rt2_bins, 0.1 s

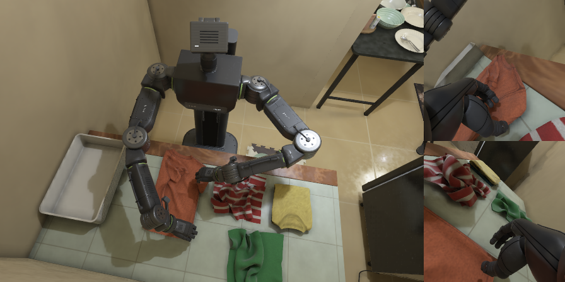R 640 5 904, 0 3 -100, 13 99 2, 32, tips 13 17 104, 18 61 105, 4 62 105, -11 62 102, -23 64 92. L 413 51 907, 0 -3 -100, 14 99 -3, 34, tips 13 -16 105, 18 -63 105, 3 -63 105, -11 -63 102, -23 -64 92. Base. Camera 750 102 1909, -46 -5 -89, -15 99 2

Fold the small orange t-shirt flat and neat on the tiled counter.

0 128 128 127 128 128 128 161 128 130 128 128 127 128 128 128 128 128 126 128 128 126 128 128 129 127 128 128 128 145 128 128 128 128 128 128 128 128 128 128 128 128 128 128 128 128 128 128
